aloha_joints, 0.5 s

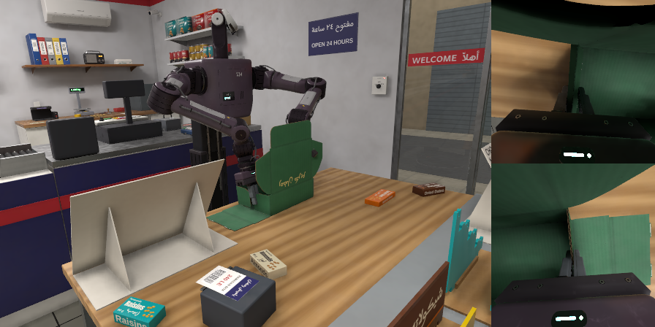R joints 78 47 -111 107 -53 -30 143, 458 -185 41, 29 0 -96, 1 -100 0, 2. L joints 79 22 -107 91 -68 -11 159, 443 68 43, 1 -1 -100, 3 -100 1, 19. Torso joints 772. Base. Camera 1310 -962 493, -73 63 -25, 66 75 -5
[1.377, 0.393, -1.868, 1.580, -1.186, -0.189, 2.774, 0.17, 1.367, 0.820, -1.942, 1.866, -0.924, -0.524, 2.493, 0.02, 0.772, 0.000, 0.000, 0.000]

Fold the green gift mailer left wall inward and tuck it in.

[1.372, 0.383, -1.872, 1.571, -1.189, -0.188, 2.770, 0.06, 1.363, 0.812, -1.944, 1.852, -0.924, -0.521, 2.492, 0.00, 0.772, 0.000, 0.000, -0.001]
